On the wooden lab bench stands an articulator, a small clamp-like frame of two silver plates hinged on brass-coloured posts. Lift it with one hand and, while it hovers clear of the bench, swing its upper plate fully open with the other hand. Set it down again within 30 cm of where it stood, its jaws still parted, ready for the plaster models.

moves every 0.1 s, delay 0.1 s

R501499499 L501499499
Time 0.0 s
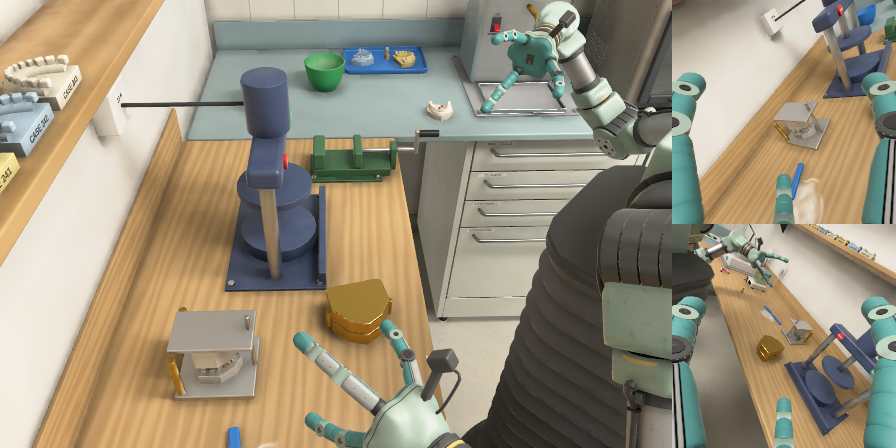C541 R583612484445510417417500555142t500418647i571541647m429541647e659656510 L503632346436508576577501564142t500582647i571459647m429459647e592675305

Lt500492503i496502502m504502502
Lt500463510i487506506m512507506
Lt500431507i467516510m532519510
Lt500409489i448526507m550529507
Lt500422476i459520504m539524504
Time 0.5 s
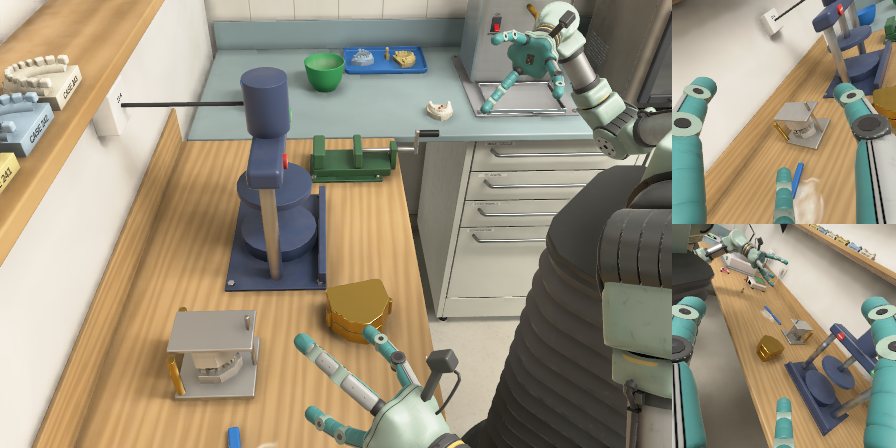C541 R583612484445510417417500555142t500418647i571541647m429541647e659656510 L503633346436509576577501564107t500547657i559465652m440466652e592675305

Lt500455479m523514500
hold
Lt500492493i493504499m507504499
Lt500497497i494503499m506504499
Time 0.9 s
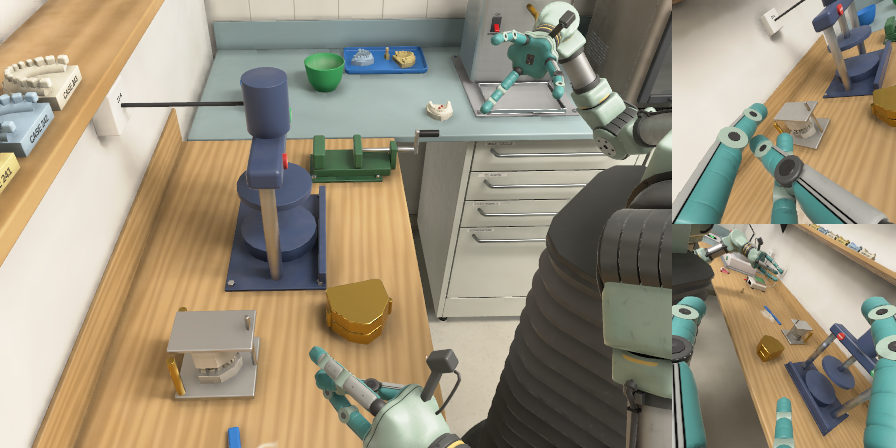C541 R583612484445510417417500555142t500418647i571541647m429541647e659656510 L503633346436509576577501564036t500471634i518484656m479489656e592675305

Lt500512508i495503499m505503499
Lt500512508
Lt500512508
Lt500513507
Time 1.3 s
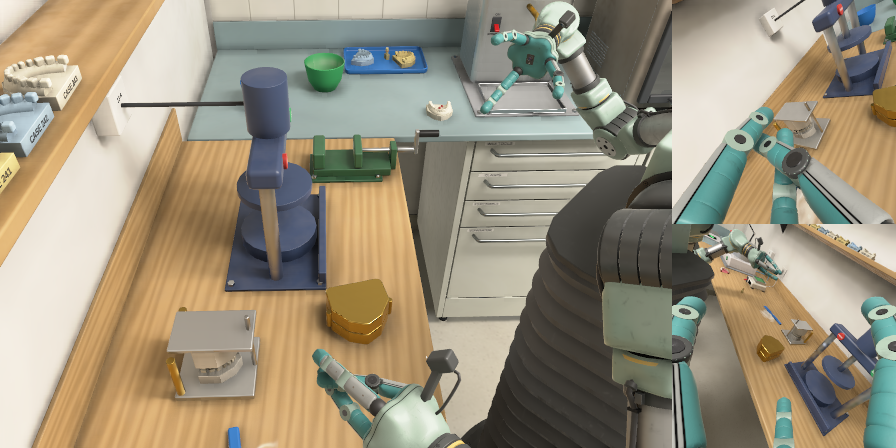C541 R583612484445510417417500555142t500418647i571541647m429541647e659656510 L503633346436509576577501564022t500479639i513487655m484492655e592675305

Lt500514506
Lt500514506
Lt500514505
Lt500514504
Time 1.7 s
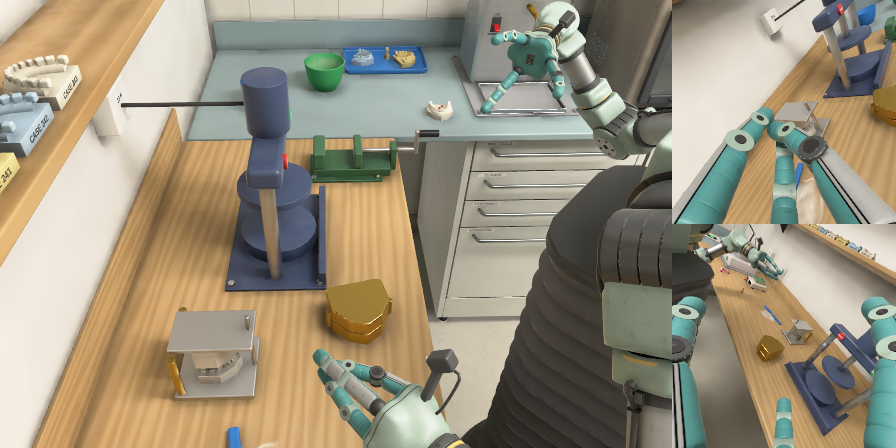C541 R583612484445510417417500555142t500418647i571541647m429541647e659656510 L503633346436509576577501564013t500493645i513488655m484492655e592675305

Lt500514504
Lt500514503
Lt500514502
Lt500515501
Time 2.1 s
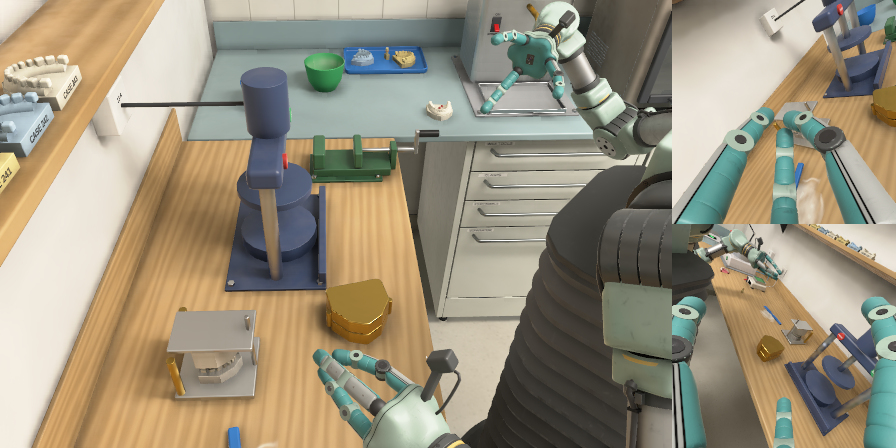C541 R583612484445510417417500555142t500418647i571541647m429541647e659656510 L503633346436509576577501564016t500512652i513488655m484492655e592675305

Lt500513499
Lt500511497
Lt500510497
Lt500514497
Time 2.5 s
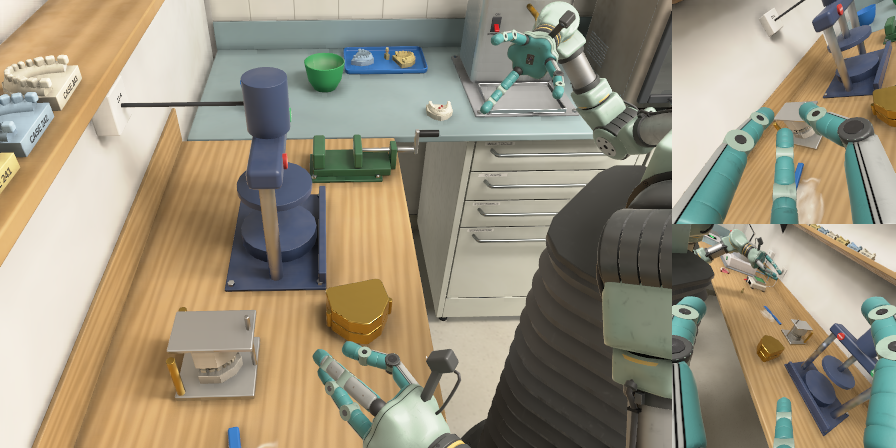C541 R583612484445510417417500555142t500418647i571541647m429541647e659656510 L503633346436509576577501564026t500528650i513488655m484492655e592675305

L502498500t500518498
L502497499t500519498
Lt500512498
L502498499t500504498
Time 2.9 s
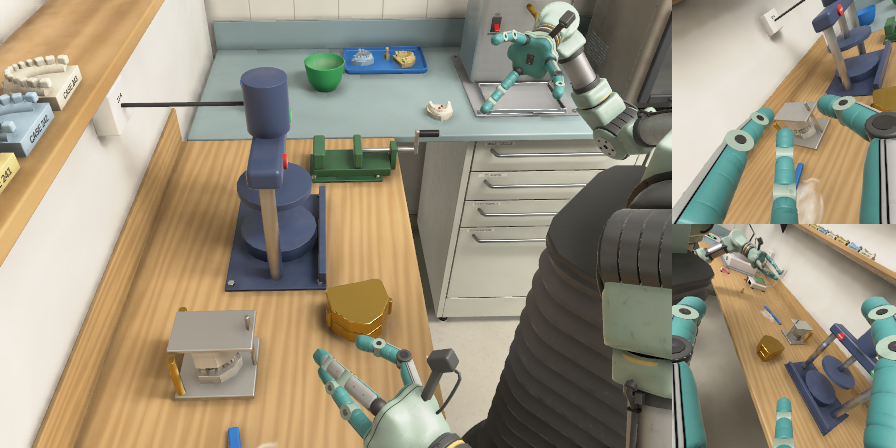C541 R583612484445510417417500555142t500418647i571541647m429541647e659656510 L503632346436509576577501564040t500548647i513488655m484492655e592675305

hold
Lt500498499
hold
L500499499t500501500
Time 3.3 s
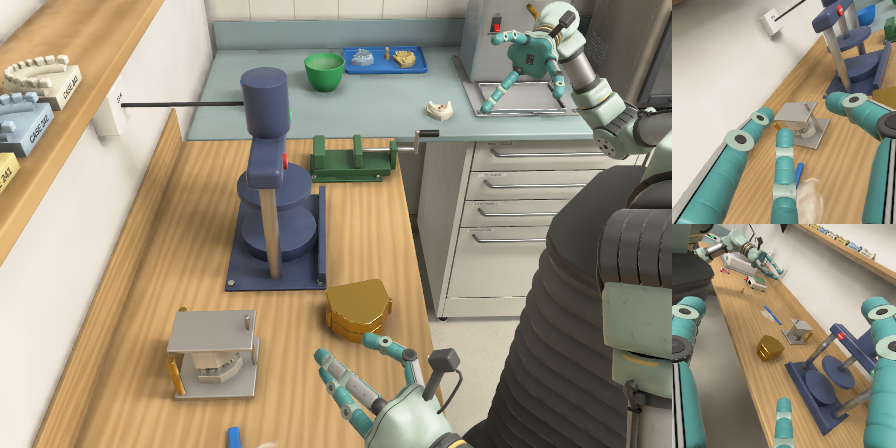C541 R583612484445510417417500555142t500418647i571541647m429541647e659656510 L503632346436509576577501564040t500549645i513488655m484492655e592675305

L497499497502499497500t500503501
L494500495505497494500t500504501
L490500492508495490500
L488501491510494488500
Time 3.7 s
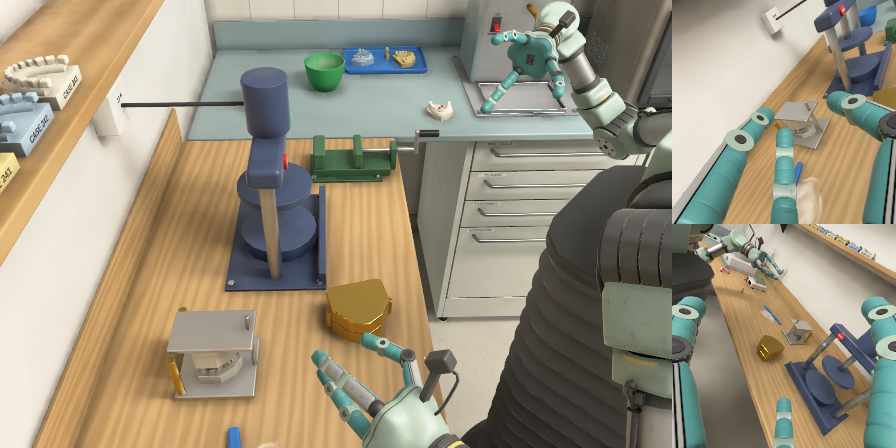C541 R583612484445510417417500555142t500418647i571541647m429541647e659656510 L502632345435509575575496566042t500552646i513488655m484492655e591675305

L485501489511493486500t500501500
L483503488512493484500t500501500
L481503487513492483500
L481505488514492482500
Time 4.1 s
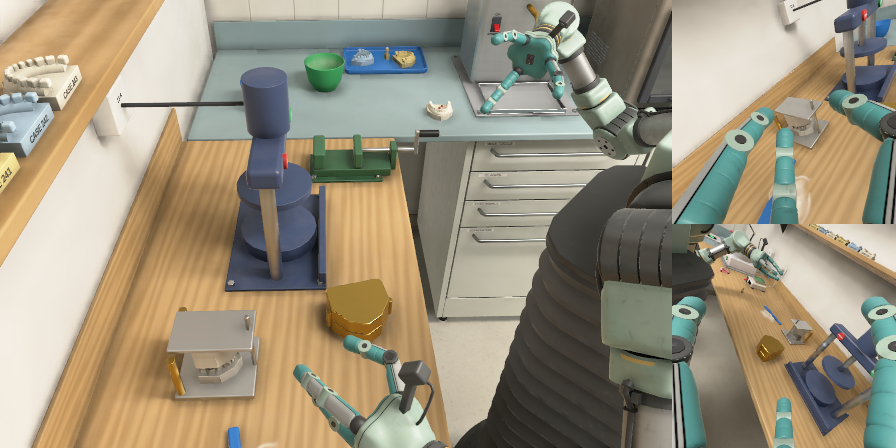C541 R583612484445510417417500555142t500418647i571541647m429541647e659656510 L496633342431511572568475569043t500553646i513488655m484492655e588674304

L481505488514491482500e486500502
L482506489514491482500e485500502
L482506490514491482500
L483507491514492482500
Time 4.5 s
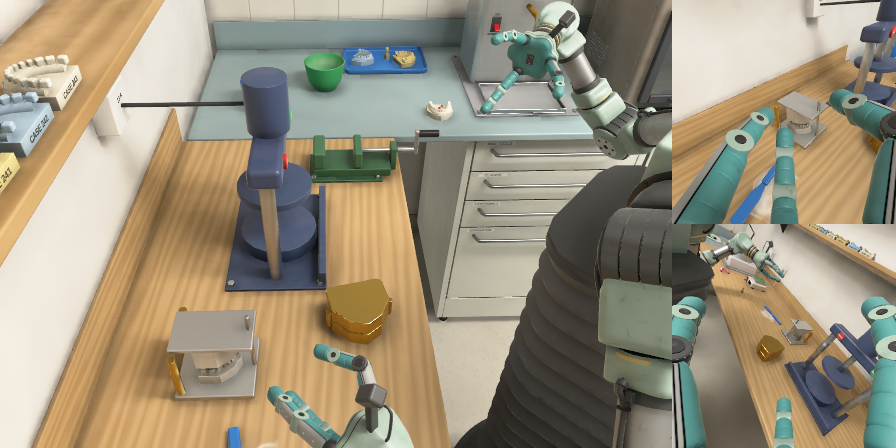C541 R583612484445510417417500555142t500418647i571541647m429541647e659657510 L489636338427514567553451569043t500554646i513488655m484492655e584674304

L483508492514492482500
L483509493514492482500
L484509494514491482500
L484509495514491482500
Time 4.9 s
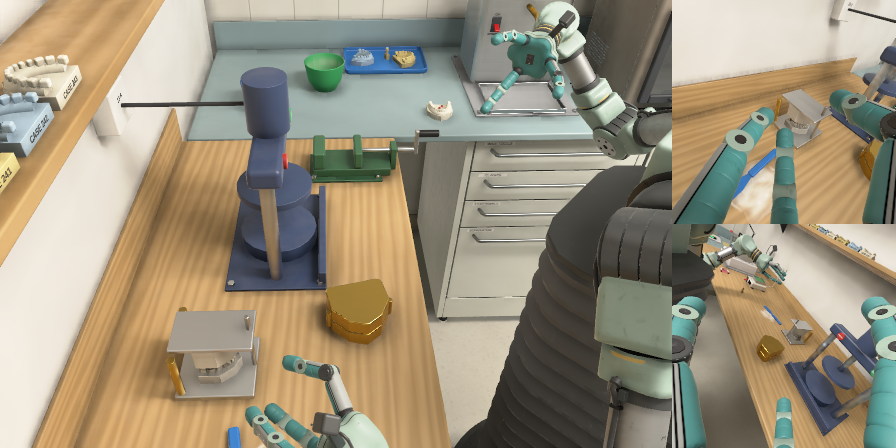C541 R583612484445510417417500555142t500418647i571541647m429541647e659657510 L483639335425520563534430563043t500554646i513488655m484492655e579673304

L485509496514491481500e485499503
L485510497514492481500e484499504
L486511498513492482500e484499504
L486511499513492482500
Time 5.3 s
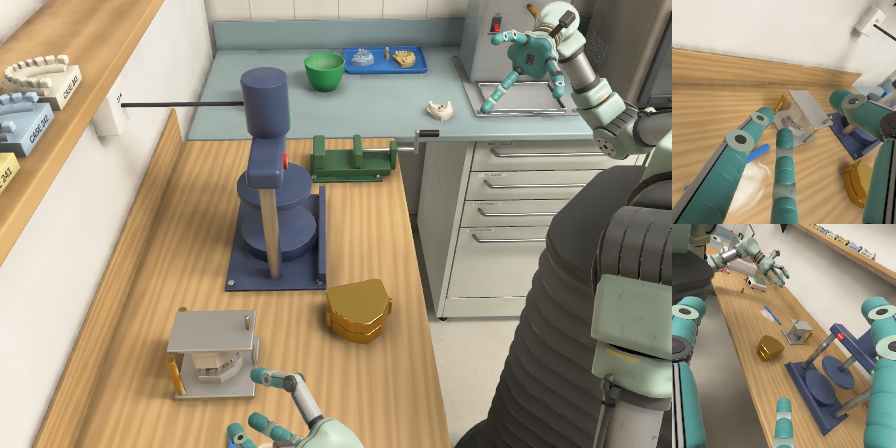C541 R583612484445510417417500555142t500418647i571541647m429541647e659656510 L477643334424526559511416553043t500554646i513488655m484492655e575673305

R502499500 L486512500514492482500
L487511501514491482500
L487511503514491482500
L488511504513491482500
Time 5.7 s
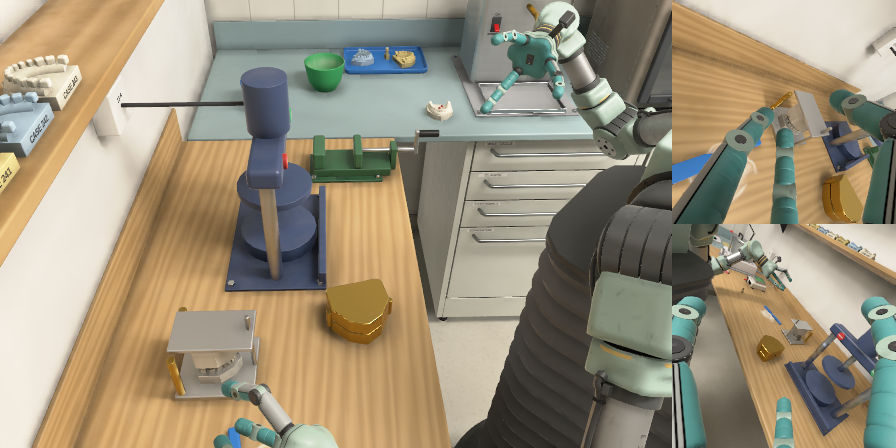C541 R583612484445510417417500555142t500418647i571541647m429541647e659656510 L472648334424533556488408538043t500554646i513488655m484492655e570673306

L488511505514492482500
L489511506514492482500
L489511507514492482500e482500508
L489511508513492482500
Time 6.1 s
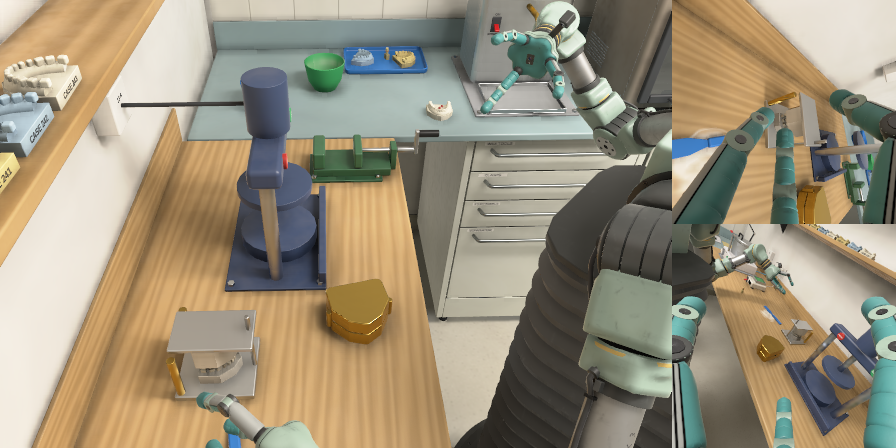C541 R583612484445510417417500555142t500418647i571541647m429541647e659656510 L468652335426539555469408523043t500554646i513488655m484492655e566672307

L489511510514492482500
L490511511514492482500
L490510512514491481500
L490510513513491482500
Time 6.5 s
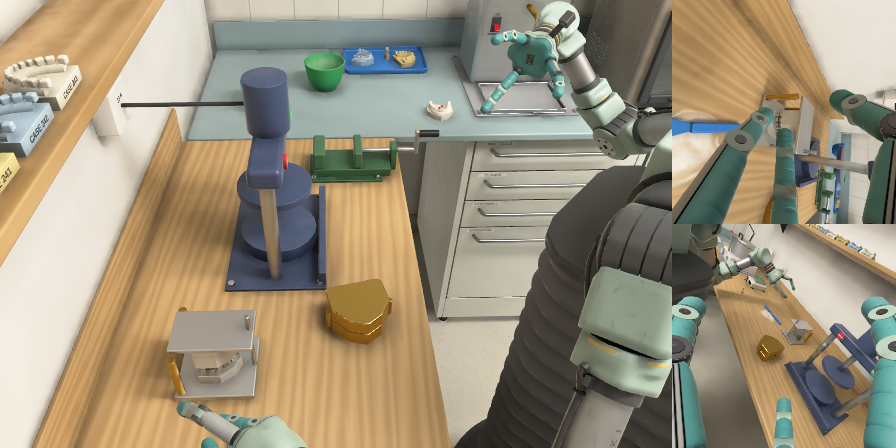C541 R583612484445510417417500555142t500418647i571541647m429541647e659657510 L464657339431546556446416502043t500554646i513488655m484492655e559672311

L490509515513492482500
L490509516514492482500
L490508517514492482500e484496507
L491508518514492482500e484495506
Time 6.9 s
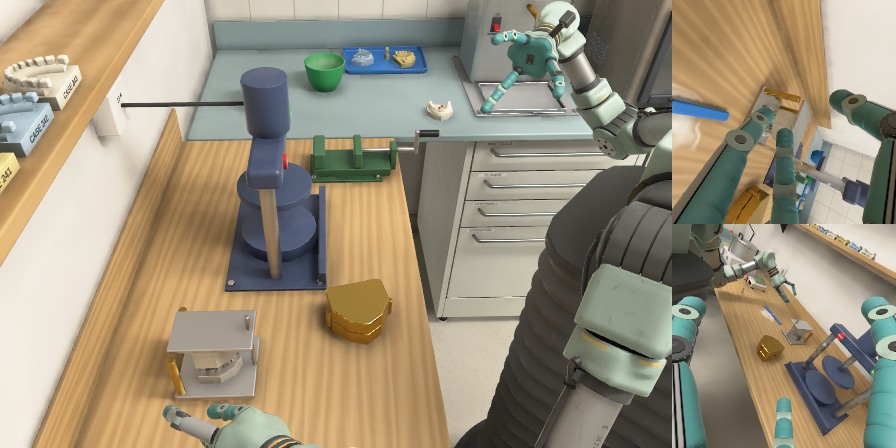C541 R583612484445510417417500555142t500418647i571541647m429541647e659657510 L460661344436552557430430484043t500554646i513488655m484492655e554671314

L491508518514492482500e485494505
L491508519514492482500e485494504
L490507521514492482500e484495507
L490506522513492482500e483496510
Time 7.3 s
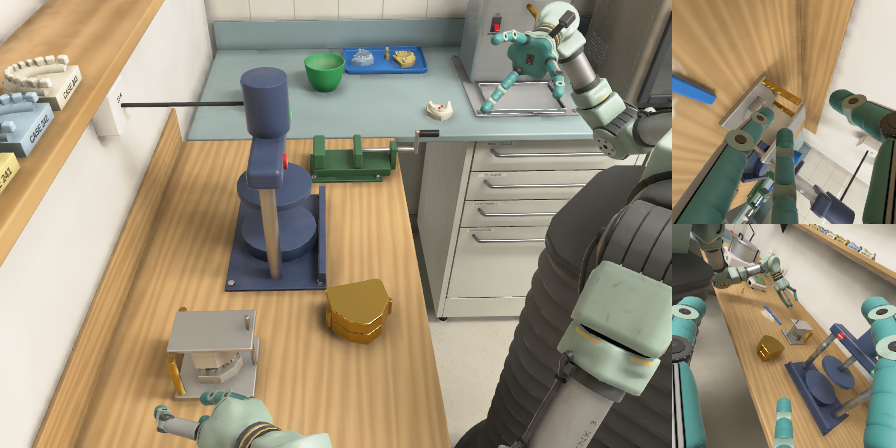C541 R583612484445510417417500555142t500418647i571541647m429541647e659657510 L457664350442555560419451467043t500554646i513488655m484492655e549670315

L491505522513492483500e484496510
L491504520512492484500e485495507
L492502519511493486500
L493502517509494488500
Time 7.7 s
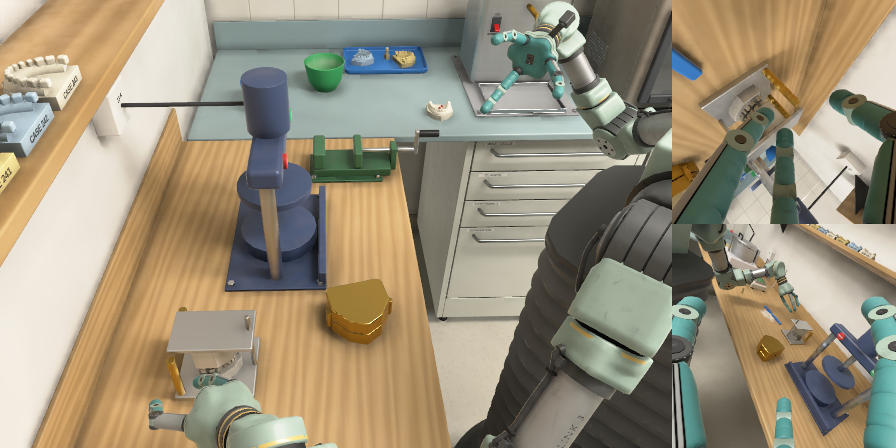C541 R583612484445510417417500555142t500418647i571541647m429541647e659657510 L454666357447557563416471455043t500554646i513488655m484492655e545669317

L494501516508495489500
L495501514507496491500e490496507
L496500512506497492500e492495503
L497500509505497494500e494496501
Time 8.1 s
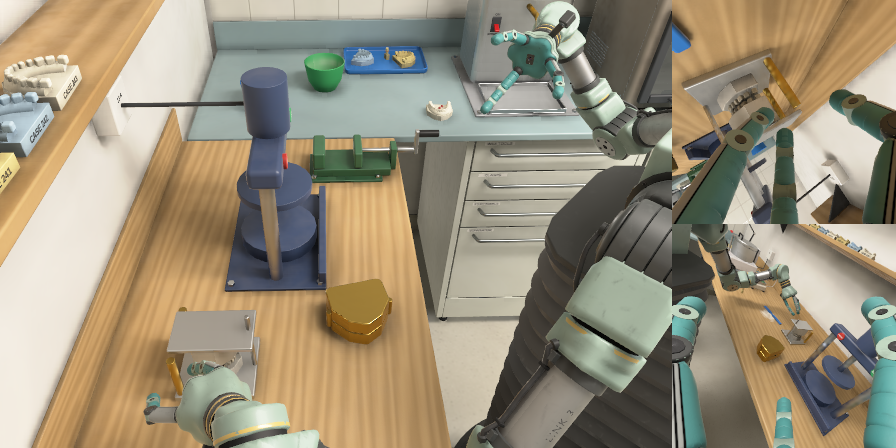C541 R583612484445510417417500555142t500418647i571541647m429541647e659656510 L451667363451557566416489447043t500554646i513488655m484492655e541667320

hold
hold
hold
hold
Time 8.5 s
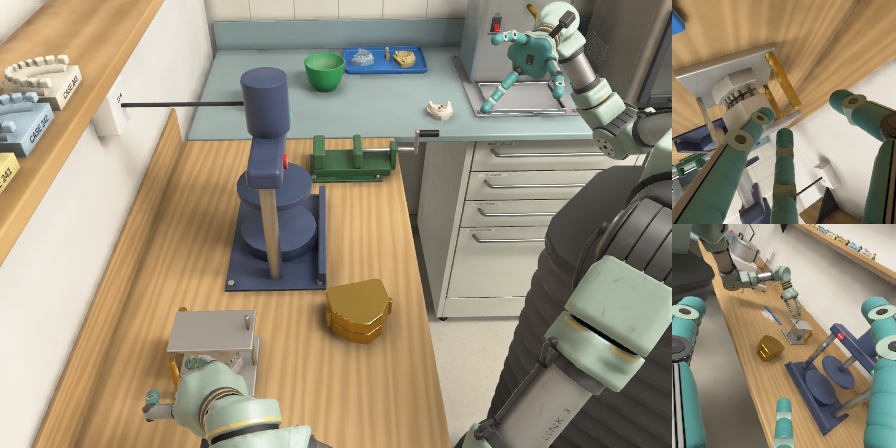C541 R583612484445510417417500555142t500418647i571541647m429541647e659657510 L450668365452557567417494445043t500554646i513488655m484492655e540667320

hold
L500502503
L498507507501500501500
L495514511502500501500
L492518513503500502500
L490522516503500502500
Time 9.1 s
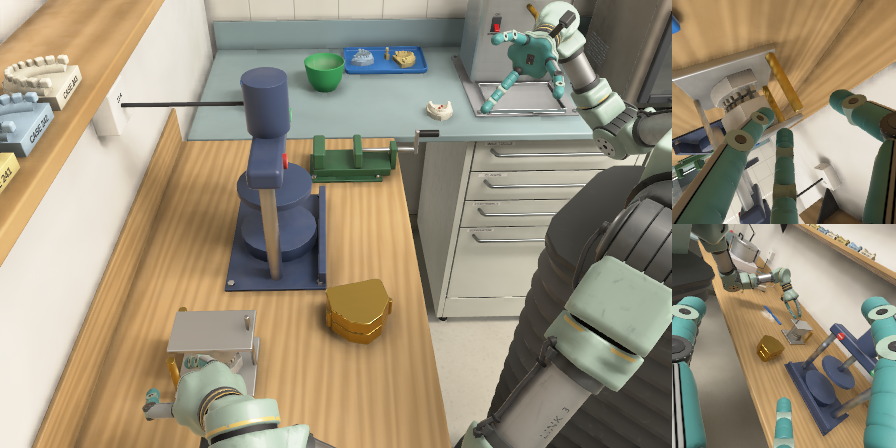C541 R583612484445510417417500555142t500418647i571541647m429541647e659657510 L448671367452556567417494445043t500554646i513488655m484492655e540669324

L488523518503500503500
L487524521504499504500
L485521522506499504500
L484519523506499504500
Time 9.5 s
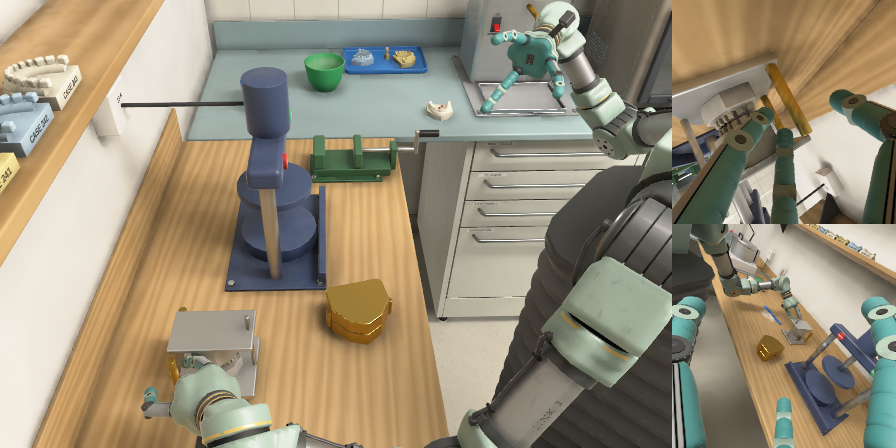C541 R583612484445510417417500555142t500418647i571541647m429541647e659657510 L444679373450551570417494445043t500554646i513488655m484492655e540672331

L483515522505499504500
L483513521504499504500
L484511519503499503500e490500527
L486508516502499502500
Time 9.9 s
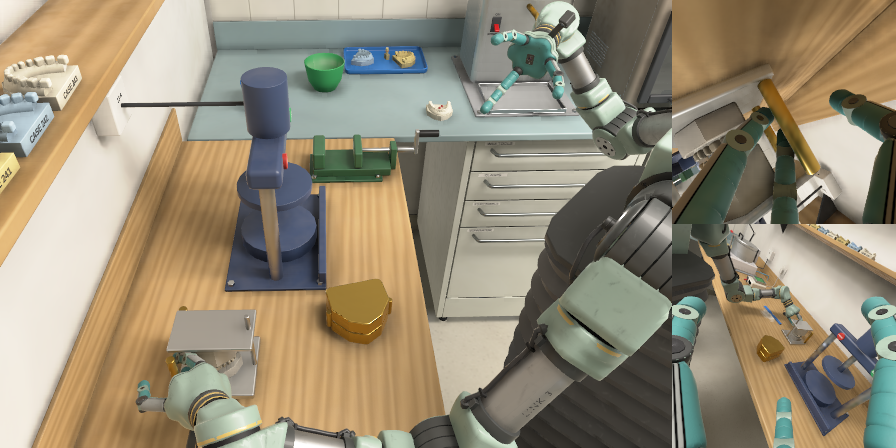C541 R583612484445510417417500555142t500418647i571541647m429541647e659657510 L438685380447545572418494444042t500554646i513488655m486493655e537673340

L488506514502499501500
L490505512501499501500
L492503510
L495501506
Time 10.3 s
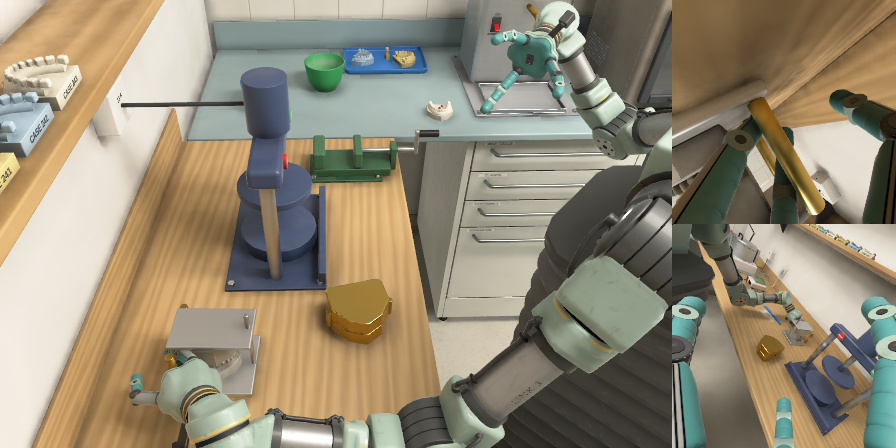C541 R583612484445510417417500555142t500418647i571541647m429541647e659657510 L433687385446542573418494443042t500554646i513488655m486493655e535672344

hold
hold
hold
Lt500489504
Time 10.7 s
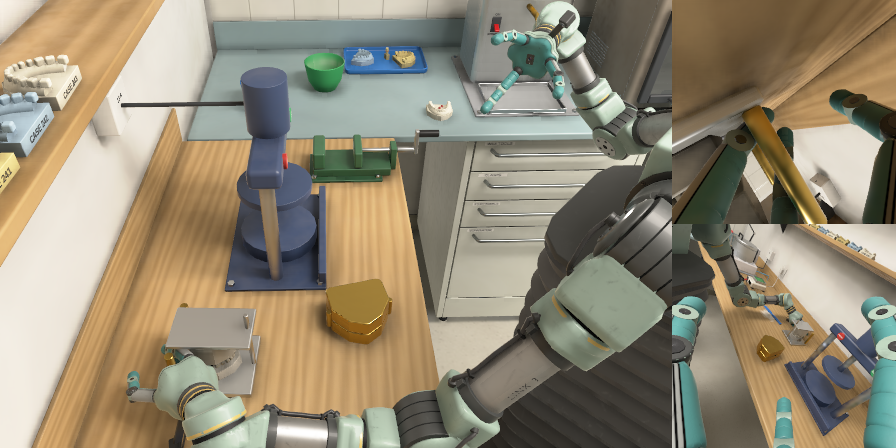C541 R583612484445510417417500555142t500418647i571541647m429541647e659657510 L432688386446542573418494443043t500554646i513488655m485493655e534672346

Lt500465506
Lt500443500
Lt500431484
Lt500447479
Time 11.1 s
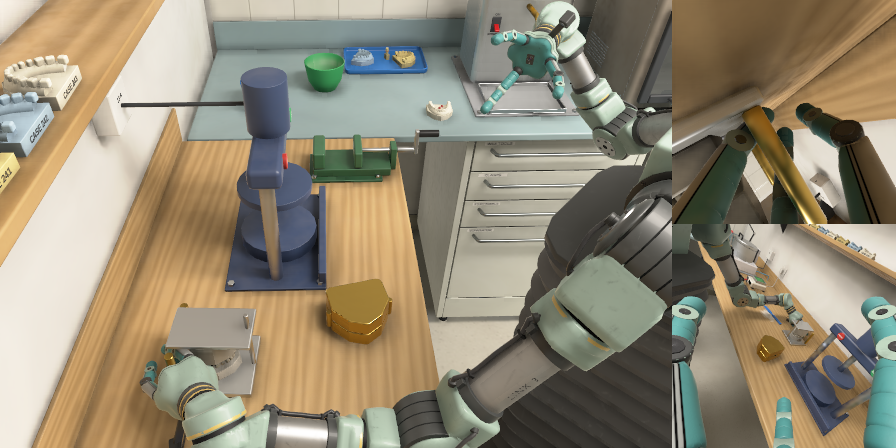C541 R583612484445510417417500555142t500418647i571541647m429541647e659657510 L432688386446542573418494443008t500498649i513488655m485493655e534672346

Lt500468481
Lt500483487
Lt500489491
Lt500489491i500506500
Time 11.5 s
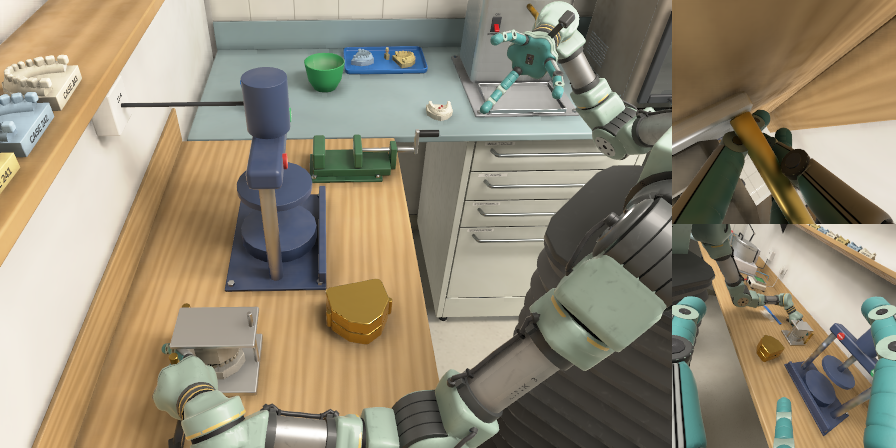C541 R583612484445510417417500555142t500418647i571541647m429541647e659657510 L432688386446542573418494443027t500475637i513482655m485490655e534672346

R501498498500500501500t500504500i497498500m503498500 L502497500t500488490m500503500
R496496491502500503500t500512500i490494500m510494500 L501495501502500501500t500487489i499508500
R490493482504501506500i490494500m510494500 L501493501503500502500t500484487m499505500
R483490472506501510500t500510499i491495499m509495499 L500489501506499503500t500483485i496511499m500507500
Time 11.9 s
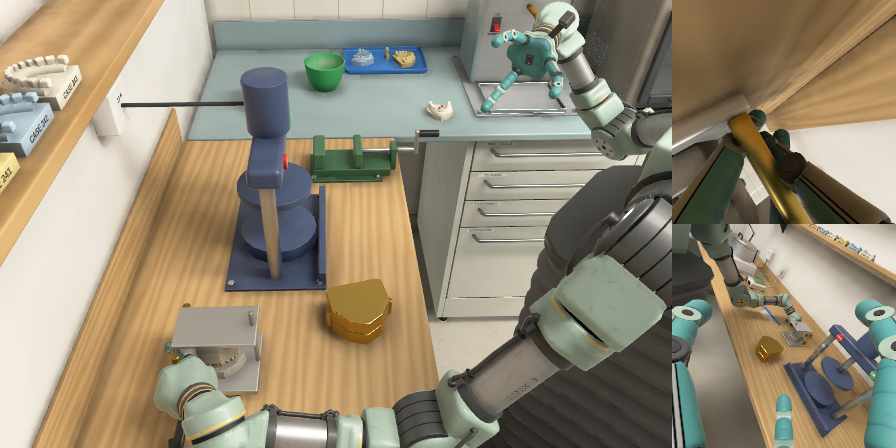C541 R581611482445510417417497555127t500428647i562536647m438536647e657657510 L432688387446541574418494443031t500476638i515478656m484487656e534672346

R478488463508501514500t500506500i491495500m509495500 L500486501507499504500t500482483i497512499
R473486456510501517500t500505500i490495500m510495500 L500483501509499504500t500481483i497513499m501509499
R469485451511502519500t500505500i490494500m510494500e458506483 L500480503511499504500t500481481i497513499m499509499
R467486450512502520500t500506500i490494500m510494500e456506481 L499478503513499505500t500484484i498513498m501511499
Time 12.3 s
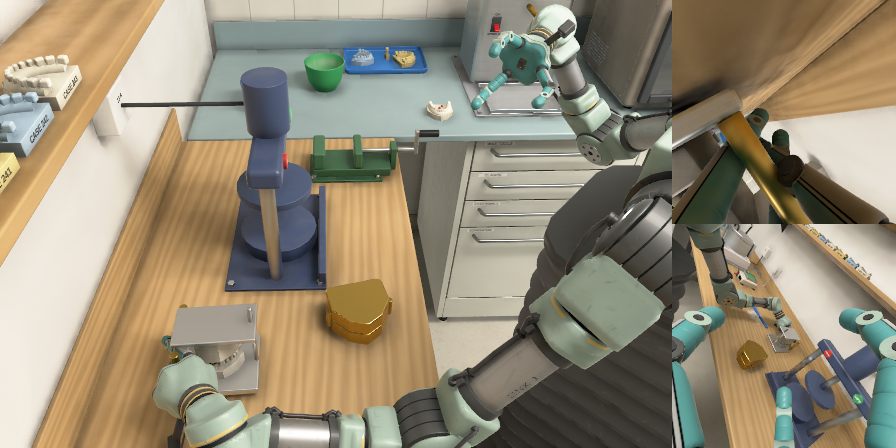C541 R572607468442509419420477555105t500436647i551530647m449530647e646659506 L431684387443531576419494442033t500471634i515482656m485484656e535673348

R466487450512502521500t500508500i490494500m510494500e456505479 L499476504515499505500t500482481i498514498m501511499
R466488453512503521500t500508500i490494500m510494500e459503479 L499473504516499506500i498513498m499513499
R466490454512503521500t500509500i490494500m510494500e462502478 L500470504517500507500t500484482i498513498m497513499
R467492457512503521500t500509500i490494500m510494500e465501478 L500465503517500509500t500485483i498511498m496515499
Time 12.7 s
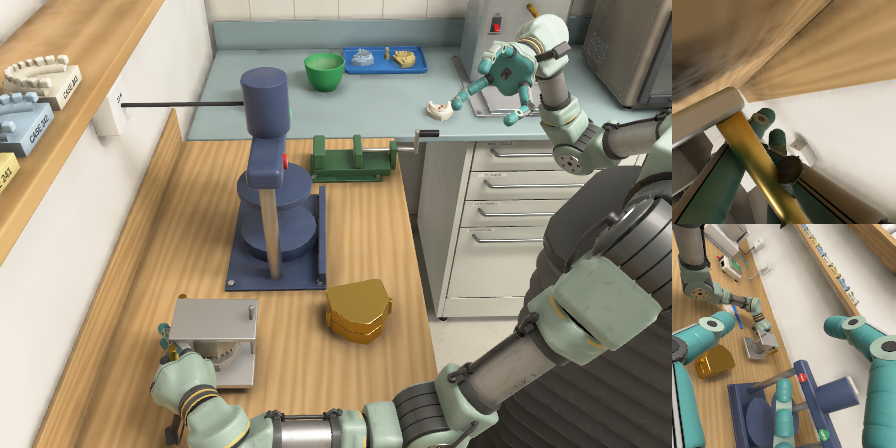C541 R561604454439506421428454552084t500444647i541523647m459523647e635660501 L430677388440515579420497440031t500467631i512489655m487484656e535674351

R467494458513502521500t500509500i490494500m510494500e467501477 L501463503517500509500t500485484m497516498
R467496461513502521500t500510500i495497500m505497500e471500480 L501460504517501510500i499507498m495516498
R466498462513502521500t500512500i496498500m504498500e479493492 L503457506516503510500t500487485i500504499m495515498
R466500465512502521500t500512500e490481511 L509456514512507508500t500490488i501503500m492514499
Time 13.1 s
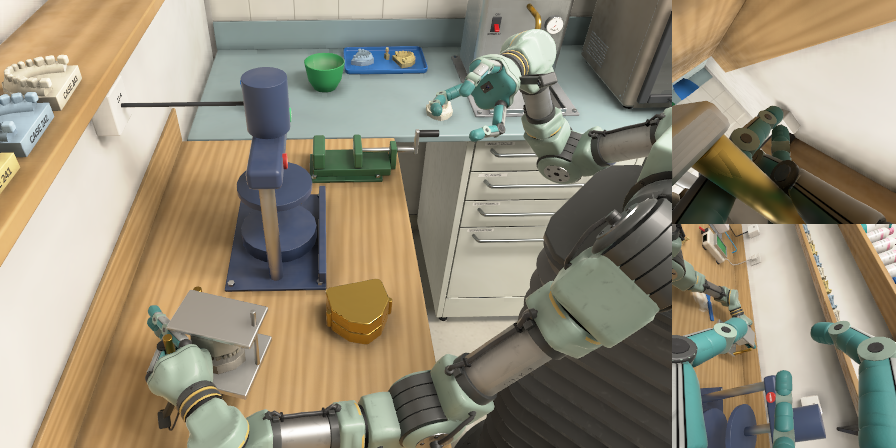C541 R547602438436502424446428544060t500458647i531518647m469518647e622660493 L430663390441488580420498441027t500455618i510498653m491498654e534673356

R466502467512502521500t500507499i488493497m512493497e497467528 L517454523507513506500t500498498i504498502m491507499
R468503470512502521500t500503500i499499500m501500500e498455537 L523453529503517504500t500502503i503496502m488503500
R468506473512503521500t500501500e494446536 L526454531500519503500t500503504i501495501m487502500
R468508475512503521500i505503501m495503501e488440531 L526457531499519502500t500504505i499495500m486499500
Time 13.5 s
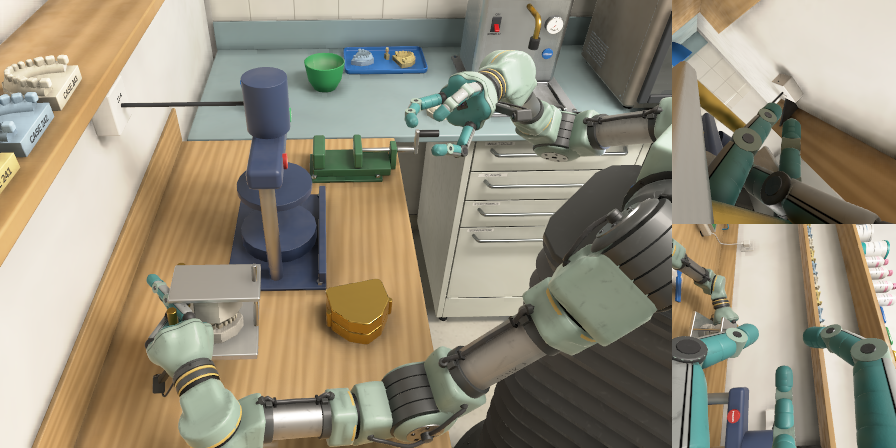C541 R535603427434497425466412533049t500465647i527515646m473516646e620647503 L436649398457478587411494455028t500456619i514495655m494506651e531671358

R467510477512503521500e483437523 L525459529498518502500i499495500m487497501
R467511479512503520500e477436514 L524462528498517502500t500504504i500493500m485493503
R467513481512503520500e473441504 L523463527498517502500t500503503i501492501m483494504
R468514483513503520500e471449497 L521465526498516502500i501493501m484494504
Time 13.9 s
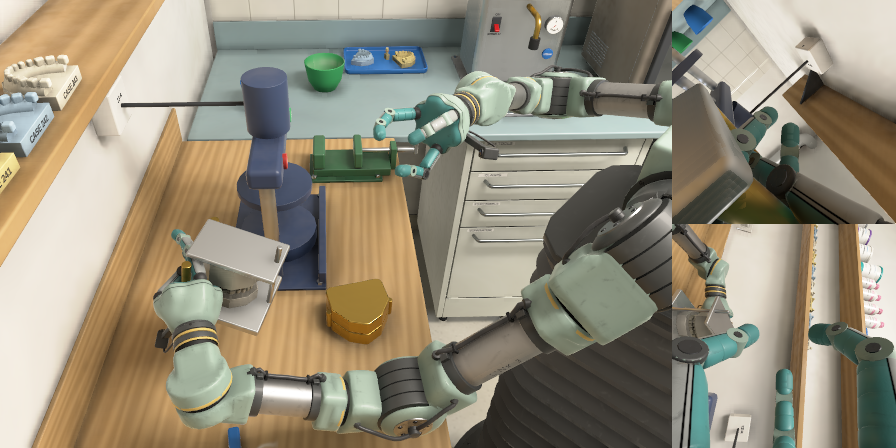C541 R522607419433491426490403521052t500466647i529517647m471517647e614627508 L444637408476478595404489473030t500461625i512489655m487499652e527667358

R470515485513502521500e470464487 L520466524498515501500t500499499i500495500m484494504
R471516487512502520500e473479483 L519469522498513501500t500500499i500497500m491496502
R474516488511502518500e476494480 L518471520498512501500t500501500i500498500m494498502
R477516490510502516500e479500480 L516474519498511501500t500502502i500499500m497499501
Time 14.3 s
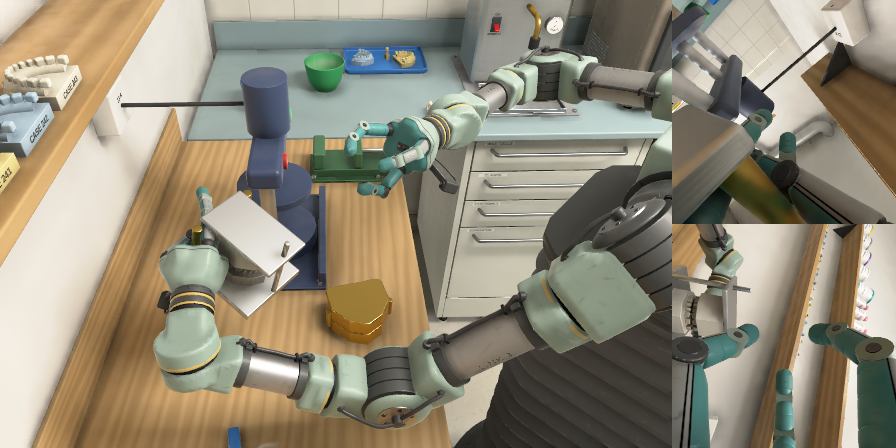C541 R512613415435486426513401507052t500466647i530517647m471517647e605619504 L450627416492478597402485489038t500462625i513485655m478491655e522662359

R480514492509502514500e482504481 L515475517498511501500t500503504m499500501
R482514495508501513500e484505482 L513478516498509500500t500503504i500501500
R485512496507501511500 L512479514498508500500i500501500m501501500
R488510497506501509500 L511482512498507500500t500502501i500502500m502503500
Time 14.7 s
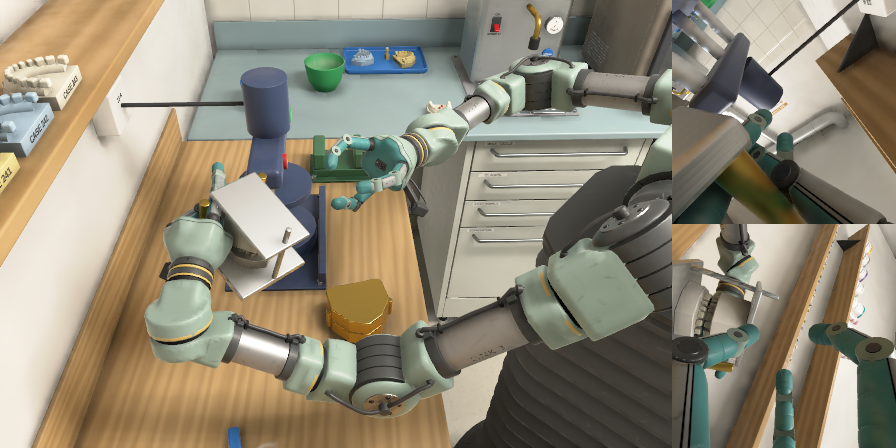C541 R504618413436483425528404497052t500466647i530517647m471517647e600621498 L455621422503479598401483500035t500466630i513486655m479489656e519658361

R491507497504501507500 L510484509498506500500t500502502
R495504499503501505500 L508489506t500501500m501504500
Lt500499500i500501500
Lm501504499
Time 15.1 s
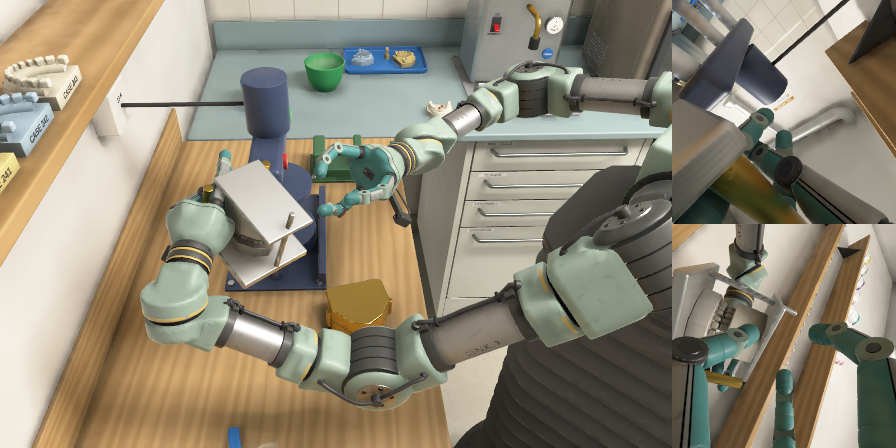C541 R501620412437482425535406493052t500466647i530517647m471517647e598622495 L457618424509479597402481505031t500467630i513487655m483490656e517656362

hold
Lm500504499
Lm498503500
Lm498503500
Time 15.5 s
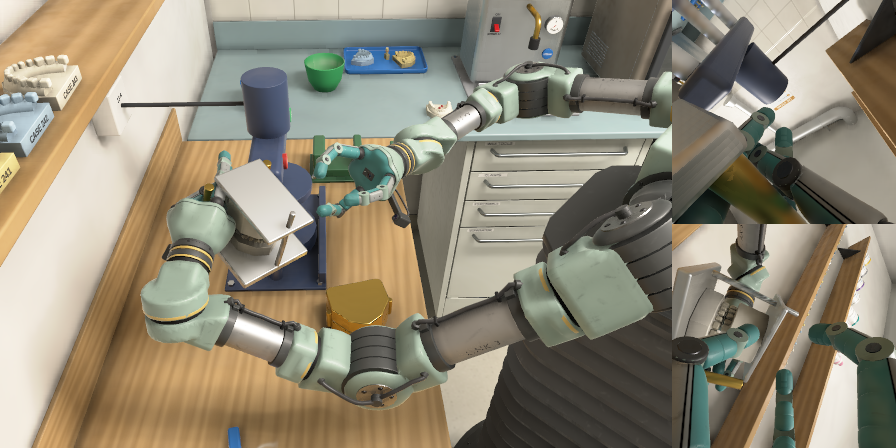C541 R501620412436482425535406493052t500466647i530517647m471517647e598622495 L457618424509479597402481505028t500466630i513488655m486492655e517656362

Lm498503500
R504497500 Li500499500m497503500
R505496500
hold
R504497499 Lm497503500
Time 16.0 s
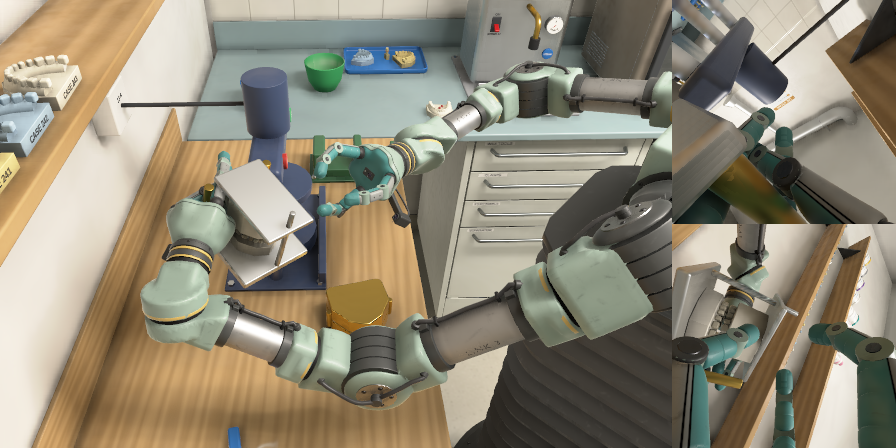C541 R502620412436482425535406493052t500466647i530517647m471517647e598622496 L457618424509479597402481505028t500466630i512488655m486492655e517656362

Li500499501
Lm497504501
hold
Li501498500m496503501
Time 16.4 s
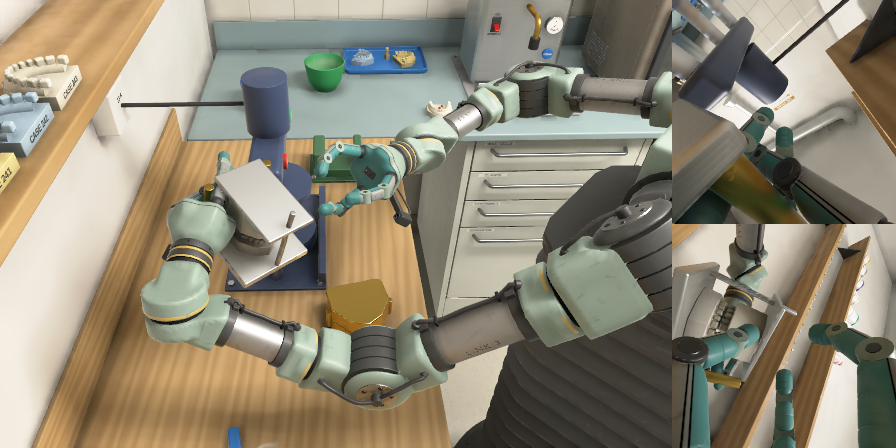C541 R502620412436482425535406493052t500466647i530517647m471517647e598622496 L457618424509479597402481505030t500466630i513487656m485492656e517656362

Li500499500m496502500
Li501499500
hold
Lm495500501
